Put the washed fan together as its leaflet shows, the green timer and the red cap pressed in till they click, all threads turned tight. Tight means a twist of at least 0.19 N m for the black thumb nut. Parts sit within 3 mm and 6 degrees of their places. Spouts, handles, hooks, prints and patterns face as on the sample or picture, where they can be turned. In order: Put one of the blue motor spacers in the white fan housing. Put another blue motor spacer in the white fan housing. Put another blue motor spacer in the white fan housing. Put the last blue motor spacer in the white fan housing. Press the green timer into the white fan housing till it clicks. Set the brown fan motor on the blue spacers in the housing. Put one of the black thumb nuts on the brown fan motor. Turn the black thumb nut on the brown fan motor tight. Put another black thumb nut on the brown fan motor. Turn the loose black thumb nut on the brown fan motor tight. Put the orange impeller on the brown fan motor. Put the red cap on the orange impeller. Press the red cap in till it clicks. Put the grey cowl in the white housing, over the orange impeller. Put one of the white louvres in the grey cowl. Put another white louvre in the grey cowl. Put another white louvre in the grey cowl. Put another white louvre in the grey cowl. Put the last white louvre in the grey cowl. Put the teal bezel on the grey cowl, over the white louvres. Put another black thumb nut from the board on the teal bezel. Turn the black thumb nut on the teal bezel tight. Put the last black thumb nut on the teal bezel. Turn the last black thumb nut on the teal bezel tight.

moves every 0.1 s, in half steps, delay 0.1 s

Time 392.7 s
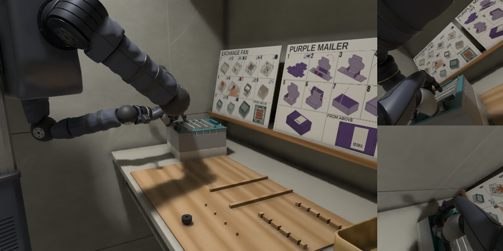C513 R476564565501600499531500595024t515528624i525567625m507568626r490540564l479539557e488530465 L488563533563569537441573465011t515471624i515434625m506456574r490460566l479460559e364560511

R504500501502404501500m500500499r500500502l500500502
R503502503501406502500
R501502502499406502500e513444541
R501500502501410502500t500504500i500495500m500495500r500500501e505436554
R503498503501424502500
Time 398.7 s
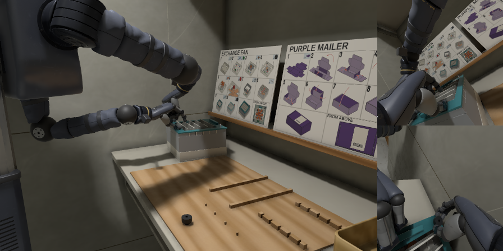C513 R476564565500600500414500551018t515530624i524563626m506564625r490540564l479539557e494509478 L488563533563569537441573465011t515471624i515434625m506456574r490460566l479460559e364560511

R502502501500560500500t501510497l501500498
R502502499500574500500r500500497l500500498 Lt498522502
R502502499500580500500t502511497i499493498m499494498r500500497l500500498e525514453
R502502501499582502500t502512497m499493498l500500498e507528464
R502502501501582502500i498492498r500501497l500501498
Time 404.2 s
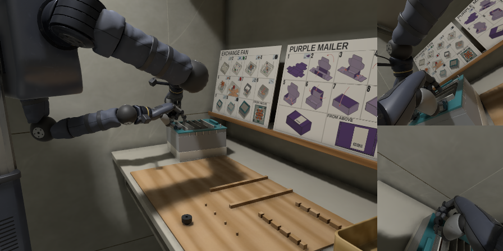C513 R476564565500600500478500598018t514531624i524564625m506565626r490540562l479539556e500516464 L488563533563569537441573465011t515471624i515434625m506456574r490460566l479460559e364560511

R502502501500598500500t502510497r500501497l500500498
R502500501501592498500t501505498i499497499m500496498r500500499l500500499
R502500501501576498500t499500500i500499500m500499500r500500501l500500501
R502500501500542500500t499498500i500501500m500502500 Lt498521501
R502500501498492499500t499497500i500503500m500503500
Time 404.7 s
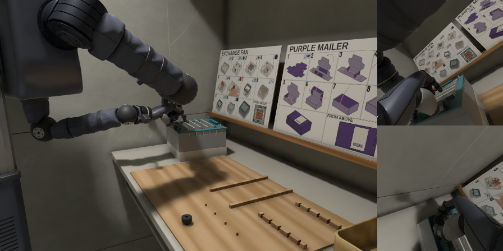C513 R476564565500600501557500582018t515531624i524564625m507566625r490540559l479540553e491523468 L488563533563569536441573465011t515471624i515434625m506456574r490460566l479460559e364560511

R504500499498448499500m500503500
R504500499500418500500t500498500
R502500501500406500500t500498500r500500502l500500501 Lt498521502
R502500501500408500500m500499500r500500503l500500502
R503500503502414501500t501498501e523464501
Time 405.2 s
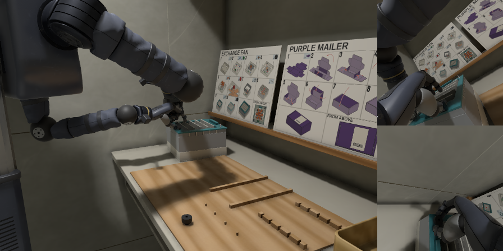C513 R476564564500600499512501599025t514528624i524567625m507569626r490540561l479540555e497520464 L489563533563569537441573465011t514471624i515434625m506456574r490460566l479460559e364560511

R503500503502418501500r500500502l500500502 Lt499521502
R504500501500420500500r500500502
R501502502499420502500l500500502
R501502504499424502500t500506500i500496501m500494500r500500502l501499502e476478551
R501502502500434500500
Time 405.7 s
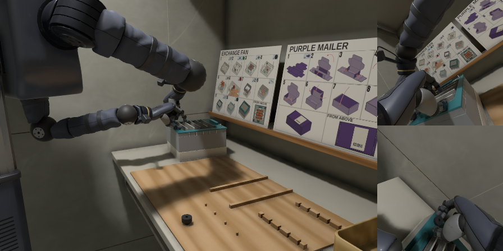C513 R476564565500600500438501579026t515526625i524568625m507568626r490540565l478540558e498513469 L489563533563569537441573465011t515471624i515434625m506456574r490460566l479460559e364560511

R502500501500458500500t500506500i500495500m500494500 Lt499521502
R502500501500504500500t500501500i500493499m500500499
R502502499500544500500t500502499i500497499m500498498
R502502499500568500500t500507498i499497499m500495498r500501499e535506446
R502502499500580500500t501512497i499495499m499492498r500500497l500500498e530508448
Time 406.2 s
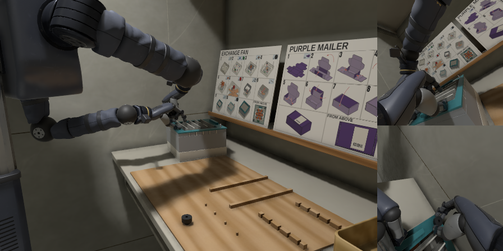C513 R476564565500600500427501568019t515529625i524563626m507565626r490540566l479539559e497511473 L488563533563569537441573465011t515471624i515434625m506456574r490460566l479460559e364560511

R502502501502584501500t502514496i498492498m499490497l501500497e511530457
R502502501502584501500r500500497
R502502501500584500500r500500497l501501497
R502502501500590500500r500500497
R502502501500596500500r500500497l500500498
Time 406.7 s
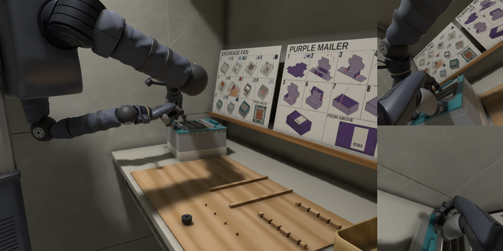C513 R476564565500600500495500600016t515532624i524563626m506564626r490540562l479539556e500517464 L488563533563569537441573465011t515471624i515434625m506456574r490460566l479460559e364560511

R502502501500592500500t501507498i499496498m500495498r500500499
R502502501500576500500t500501500i500499500m500499500r500500501l500500501
R502500501500540500500t500499500i500501500m500501500
R502500499498490499500t500497500i500502500m500503500
R502500499498448499500t500496500i500504500m500504500r500500501
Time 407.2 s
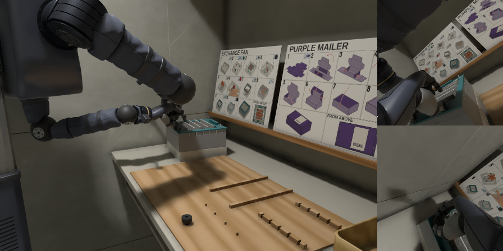C513 R476564565500600501561500580019t515530625i524564626m506565626r491540561l479539555e491523469 L488563533563569536441573465011t515471624i515434625m506456574r490460566l479460559e364560511

R502500499500418500500t500496500m500504500
R502500501500404500500i499503500
R503498503500408500500m500500499r500500501l500500501
R503498505501414502500r500500502e523464501
R503500503501418502500i500500499l500500502
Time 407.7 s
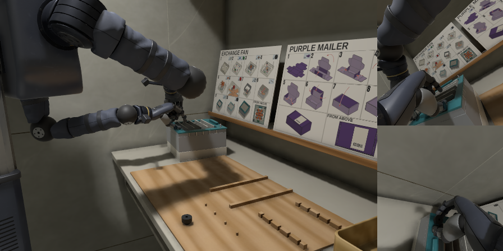C513 R476564564501600499495501600028t515526625i524569626m506569626r491540562l479540556e499517464 L489563533563569537441573465011t515471624i515434625m506456574r490460566l479460559e364560511

R503500503501420502500r500500502
R501500502501420502500i500499500l500500502
R501500502502424501500t500505500i500496500m500495500r499501502l500500502e478478552
R501502504500432500500
R503500503500450500500t500505500i500494500m500495500
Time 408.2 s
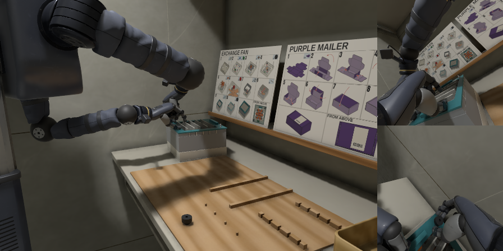C513 R476564564500600500428500569026t515527625i524568626m506568625r490540565l479539559e497511472 L489563533563569537441573465011t515471624i515434625m506456574r490460566l479460559e364560511

R502502501500474500500t500505500i500495500m501500500
Rt500501500i500499500m501499500
R502502501500500500500t500505498i500499499m500497499r500500499
Rt500509497i499496498m500494498r500500497l500500498
R500502500500510500500t500510496i499495498m500493497l501500497
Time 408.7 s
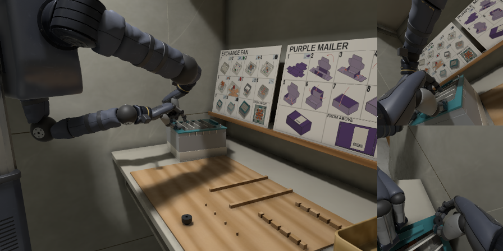C513 R476564565500600500414500551019t516530625i524565626m506565626r490540566l478540559e493509478 L489563533563569537441573465011t515471624i515434625m506456574r490460566l479460559e364560511

R502500501500530500500r500500497
R502500499500552500500t501509498m500495498r500500497l501501498 Lt498521501
R502500499500570500500l501500498e537504446
R501502498500578500500t502509498r500500497l500500498e530508450
R501502498500582500500t502510497i499495499m500493498l500500498e510530459 Lt498521502
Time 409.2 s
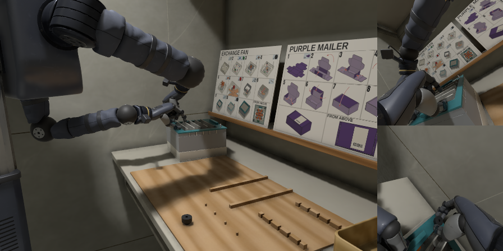C513 R476564565500600500437501578018t515531624i524564625m506565625r490540561l479540556e499511470 L489563533563569537441573465011t515471624i515434625m506456574r490460566l479460559e364560511

R500500500500582500500t502511497r500501497l500500498
R502500501502582501500i499494499m499492497r500501497l500501498 Lt498520502
R502502501500586500500t503511497m499491497l500501498
R502502501500594500500r500501498l500501498
R502502501501594498500t501506498i499496499m500495498l500500499
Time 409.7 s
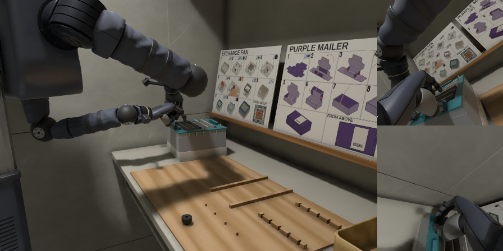C513 R476564565500600500510500599017t515532624i524564626m506565625r490541558l478541553e499518464 L489563533563569537441573465011t515471624i515434625m506456574r490460566l479460559e364560511

R502500501499578498500t499501500i500499500m501500500r500500501l500499501
R502500501498544499500t499499500i500501500m501502500
R502500501500496500500t499498500i500503500m500503500 Lt498520502
R502500499500452500500t500497500i500504500m500504500
R502500499498422499500
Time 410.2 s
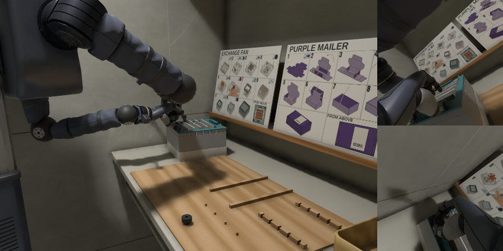C513 R476564565500600500557500582021t515530624i524566626m506566626r490541558l478540553e492522469 L488563533563569536441573465011t515471624i515434625m506456574r490460566l479460559e364560511

R502500501498406499500t500497500i500501500m500501500r500500501l501500501
R503500503500408500500r500498503l501499502
R503500503501414502500r500498503l501498503e523464499
R504500501501418502500t500499500r500498503l501498503
R503500503502420501500m500499500r500500502l500500502 Lt499520502
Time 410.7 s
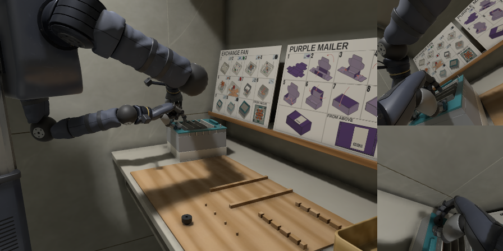C513 R476564564500600499481501598026t515527624i524568626m506569626r490539561l479539555e500515464 L489563533563569537441573465011t515471624i515434625m506456574r490460566l479460559e364560511

R501502502500420500500t500499500r500500502l500500502
R501502502500422500500t500504500i500494500m500494500r500501504l500501503e477478549
R501500502499432502500
R501500502500456500500i499493499m500494499
R502502501500500500500t500504500i499499499m500500499
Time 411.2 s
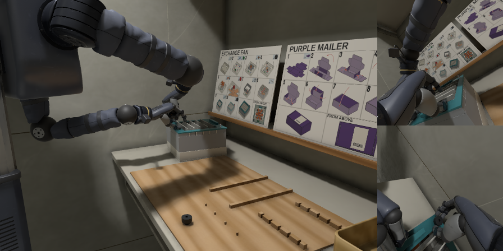C513 R476564565500600500421500561021t515529624i524565626m506565626r490540565l479539559e496510475 L489563533563569537441573465011t515471624i515434625m506456574r490460566l479460559e364560511

R502502499500540500500t500502499i499497499m500498499
R503502497500566500500t500507498i499496499m500496499r500501498l500500499
R502502499500576500500t501508498i499493499m500493498r500500497l501500497
R500502500500580500500t502508498m500492497e516520459
R502502501500580500500t502509498i499492498m500492497r500500497e503530470 Lt499519503
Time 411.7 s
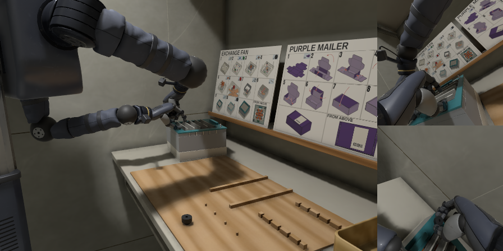C513 R476564565500600500448501585018t514531624i524564626m506565626r490540564l479539558e500511468 L489563533563569537441573465011t515471624i515434625m506456574r490460566l479460559e364560511

R502502499502582501500t502511497m500492497r500500497l501500498
R502502499500586500500l500500498
R502502501500592500500r500500497l500500498
R502502501501594498500t501507498i499494498m500494498r500500498
R502502501501582498500t500502500i500498500m500498500r500500501l500500501
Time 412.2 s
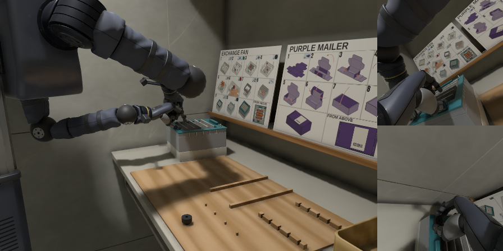C513 R476564565499600500525500597017t515532624i524563626m506564626r491540560l479539555e498519465 L488563533563569536441573465010t515471625i515434625m506456574r490460566l479460559e364560511

R502502501498556499500t500499500i500501500m500501500
R502500499498506499500t500498500i500503500m500502500 Lt498521501
R504502499498460499500t500497500i499504500m500504500
R504502499498426499500t500497500e540474470 L501518502
R502500499500408500500t500498500m500502500 Lt498521501
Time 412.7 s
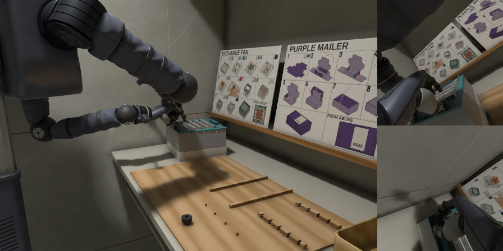C513 R476564565500600500549500587022t515529624i525566626m506567626r491540561l479539556e494522468 L488563533563569536441573465010t515471625i515434625m506456574r490460566l479460559e364560511

R504498501502408501500i500502500
R503500503501416502500
R503500503499420502500r500500501l501500501e512468510
R503500503500420500500t500499500i500500499m500499499r500500502l500500502 Lt498521501
R503500503502420501500
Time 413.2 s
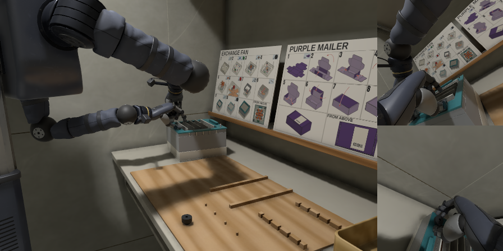C513 R476564564500600499470501595026t515528624i524569626m506569626r491540562l479539556e501513464 L488563533563569537441573465011t515471624i515434625m506456574r490460566l479460559e364560511

R501502502499422502500t500502500i499494499m500495499r499500504l500500503e476486545 Lt498521501
R499500502500430500500t500504500i499495500m500495500
R499502502500444500500m500495500
R502502501500484500500t500503500i500501500m500501500
R502502501500530500500t501500500i500499500m500499500
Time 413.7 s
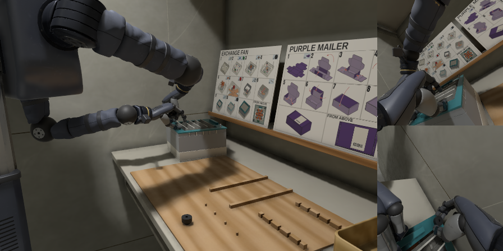C513 R476564565500600500417500556020t515530624i524565626m506565626r490540566l479539559e495509476 L488563533563569537441573465011t515471624i515434625m506456574r490460566l479460559e364560511

R502502499500560500500t501505499i500497499m500497499r500501499l500500499e535500452
R501502498500574500500t501510497i499493498m500493497r500500497l500500497
R498502499500580500500t501512497m500492497l501500497e520520454 Lt498521502
R500502500502582501500i499493499m500491497r500500497e494554463
R502500501502586501500i499495499r500500497l501501497e482554476
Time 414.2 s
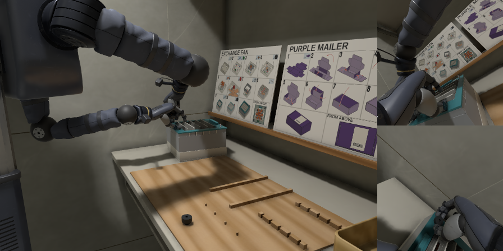C513 R476565564500600499457501590018t514532624i523564625m506565625r490540564l479539557e501511466 L489563533563569537441573465011t515471624i515434625m506456574r490460566l479460559e364560511

R502500501500590500500 Lt498521502
R502502501501596498500t502510497r500500497
R504502501501598498500t502507498i499496499m499493498l500500499
R504500501501582498500t500503499i500498499m500498499r500500501l500499500 Lt498520502
R502500501498558499500t499500500i500501500m500501500l500500501
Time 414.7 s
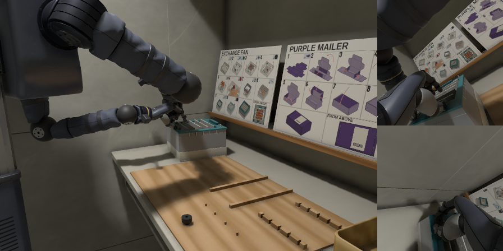C513 R476565565500600500540500591017t515532624i524564625m507565626r490540560l479540554e494523466 L488563533563569537441573465011t515471624i515434625m506456574r490460566l479460559e364560511

R504500499498512499500t499498500i500502500m500503500
R504500499500464500500t499497500i500503500m500504500
R504500499500428500500i500503500m500503500e543478469
R502500501500406500500
R502500501500404500500
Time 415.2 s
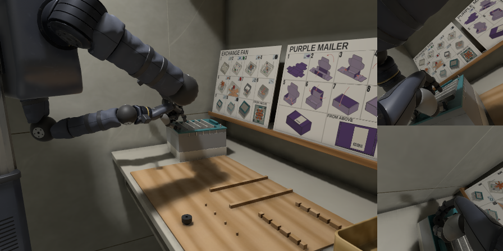C513 R476565564500600500537500593025t514528624i524567625m507569626r490540562l479540555e494522466 L488563533563569537441573465011t515471624i515434625m506456574r490460566l479460559e364560511

R501500502500410500500
R501500502501414502500e514466510
R503498503501416502500t501499500m500499500r500500502l500500502
R503498503502418501500l501499503
R501500502501422502500t501504500i500496500m499494499r500500504l500499504e479480548
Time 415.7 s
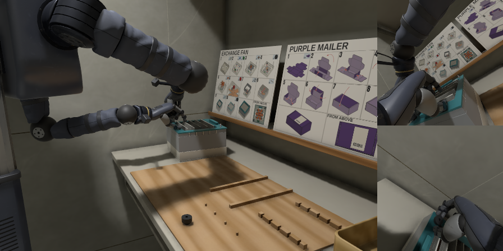C513 R477564564501600499455501589026t514528624i524568625m507570626r490540562l478540556e500514466 L489563533563569537441573465011t515471624i515434625m506456574r490460566l479460559e364560511

R501502504499430502500t501504500i500495500m499493499
R501502502500448500500i500495500m500498499
R500502500500490500500t500503501i500495500
R502500501500534500500t500498500i500497500
R502502499501566498500t500504499i499498499m500496499e536508448
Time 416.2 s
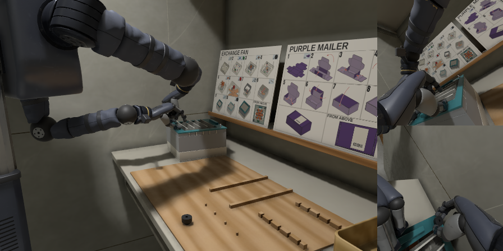C513 R476564565500600500418500557020t515530625i524564626m506566625r490540566l478539559e494510476 L488563533563569536441573465011t516471624i515434625m506456574r490460566l479460559e364560511

R502502499500580500500t501508497i499496498m500494498r500500497l501500497e531516445
R502502501502584501500t500505499i499498499m499495499e512532453
R504502501502586501500t500505499i499497499m499494499r500500497
R504500501500584500500t500506498i499496499r500500497l501501497
R504502501500588500500t500507498m500493498r500500497
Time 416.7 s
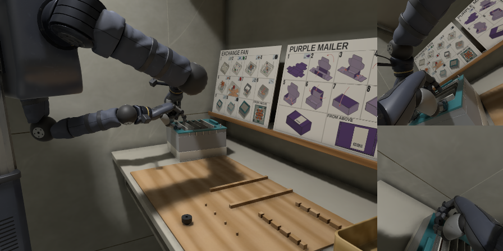C513 R476565564500600500476500597018t515532624i524563625m506566625r490540563l479539557e500516464 L488563533563569537441573465011t515471624i515434625m506456574r490460566l479460559e364560511

R504502501500596500500t500508497i499494498m500492497
R504502501500596500500t500506498i499496499m500495498 Lt497520502
R504502499501580498500t500501500i500499500m500499500r500500501l500500501
R504500499499550498500t500499500i500502500m500502500
R504500499498500499500t499497500i500503500m500503500
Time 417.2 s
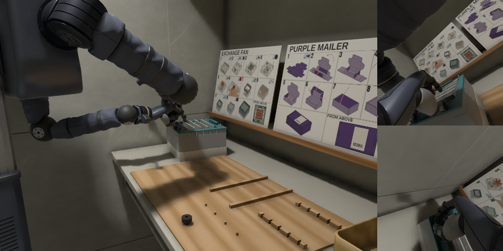C513 R476565565500600501555499583017t516532624i524563625m506566626r490540560l479540555e492523468 L488563533563569536441573465011t516471624i515434625m506456574r490460566l479460559e364560511

R504502499498456499500t499497500i500503500m500503500
R504500499500424500500
R502500501499404502500
R502500501499404502500
R501498502499414502500
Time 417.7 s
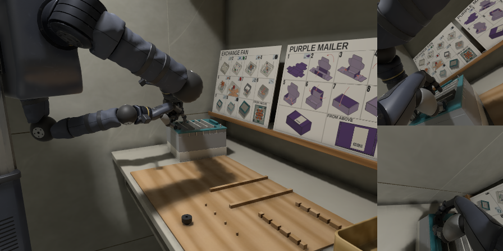C513 R476565564501600499515501599025t516529624i524568626m506569626r490540562l479540555e497520464 L489563533563569537441573465011t514471624i515434625m506456574r490460566l479460559e364560511

R501500502501418502500i499498499m500499500e515464513
R503500503501418502500
R503500503502420501500t500499500i499500500r500500502l500499501
R501500504502422501500t499503500i500501500m500494499r500500505l500499504e477482548 Lt498521502
R501500504500430500500
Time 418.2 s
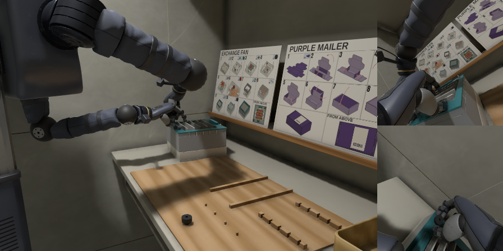C513 R476565564501600500441501581025t516528624i523568625m506569626r490540562l479540556e499513468 L489563533563569537441573465011t515471624i515434625m506456574r490460566l479460559e364560511

R501500502500446500500m500499499
R502502501499470502500t500503500
Rt500502500i500498500m500498500r500501500
Rt501506498i500496499m500495499r500501498l500500498 Lt498521501
Rt500506498i500496499m500494499r500500497l501500497
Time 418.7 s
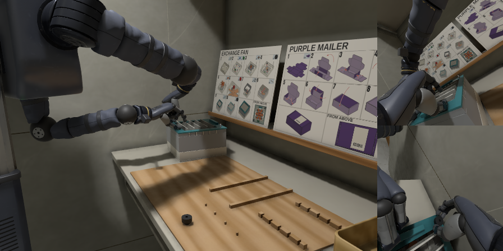C513 R476564564500600500414500551021t515531624i523568625m506567625r490540566l479539559e493509478 L488563533563569537441573465011t515471624i515434625m506456574r490460566l479460559e364560511

Rr500500497
Rt500507498i500498500m500494498r500500497l501501497
R501500502500514500500r500500497
R501500504500536500500l500500498
R501500502500558500500t500508498i500498500m499494498r500500497l500500498
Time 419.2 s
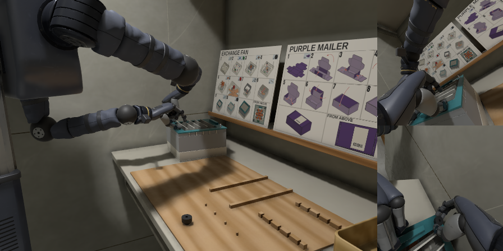C513 R476565565500600500418500558018t516532624i524564625m507565625r491540562l479540555e494510477 L488563533563569537441573465011t515471624i515434625m506456574r490460566l479460559e364560511

R501500502500574500500l500500498e539500447
R501502502500580500500r500500497l500501498e525514451
R501500502500582500500t500509498m500493498r499501497l500501498e505534462
R501500502500582500500i499498499
R501502502500582500500t500511497i499497499m500492497l500501499
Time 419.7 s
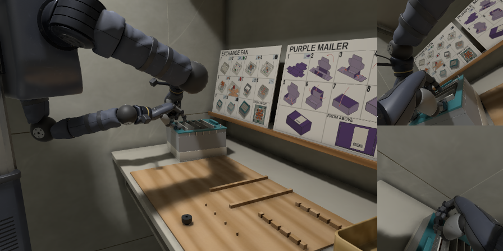C513 R476564565500600499475501597017t516532624i524564625m506565626r490541558l479541552e500515465 L488563533563569537441573465011t515471624i515434625m506456574r490460566l479460559e364560511

R501502502500590500500r500501499l500501499
R503502503500598500500t500510497
R504500501500590500500t500505499i500499500m500496499
R504500501501570498500t500499500i500501500m500501500r500499500l500499501
R504500501501530498500t500498500i500502500m500502500
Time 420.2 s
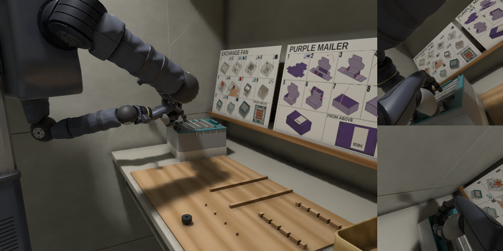C513 R476564565499600500554500584018t516532624i524564625m507565626r490542556l478542551e493522468 L488563533563569537441573465011t515471624i515434625m506456574r490460566l479460559e364560511

R504500501500482500500t500497500i500503500m500503500
R504500499498440499500
R502502499498414499500i500501500
R502502501499406502500i500499500
R501500502501410502500t500499500r500500502l501500501 Lt498521502
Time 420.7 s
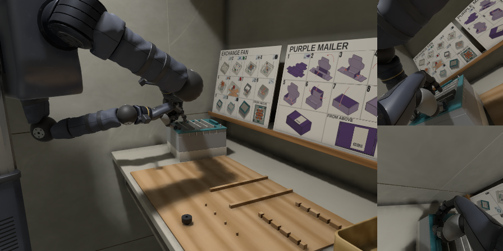C513 R476564564501600499517501599024t516528624i524567625m507568626r490541557l478541552e496520465 L489563533563569537441573465011t515471624i515434625m506456574r490460566l479460559e364560511

R501500502501414502500e522460504
R501500502502418501500
R503498503502420501500t500499500r500500502l500500502
R501500502499420502500
R501502502499424502500t499504500i500501500m500494499r500500507l500499507e474480553
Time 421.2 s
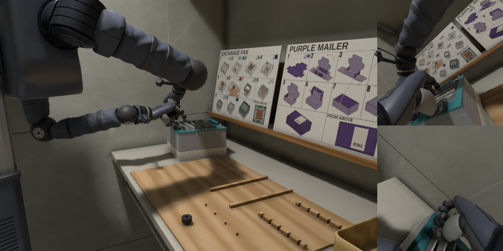C513 R476564565501600500442501581025t516527624i524567625m507569626r490540559l478540554e500513467 L489563533563569537441573465011t515471624i515434625m506456574r490460566l479460559e364560511

R501502502500434500500
R501502502500468500500m500494499
R502500501500514500500t500499500m499499500
R502502499500550500500t500505498i500498500m499498499l501500499
R502502499502570501500t501510497i500496499m499496498r500500497l501500497
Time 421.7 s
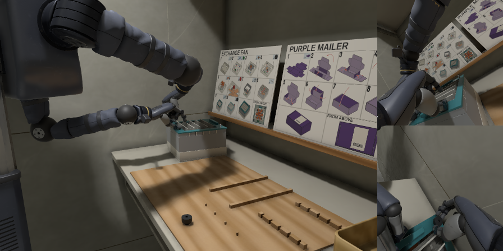C513 R476564565500600499424501565022t515529625i524567625m506565626r490540566l478539560e496510475 L488563533563569536441573465011t515471624i515434625m506456574r490460566l479460559e364560511

R502502501502578501500t501513496i499494499m500493497
R499502502500580500500t501510497r500500497e509526463
R499500502500580500500r500500497l500500498
R499500502500582500500l501500498
R499502502500588500500t502510498r500500497l501500498
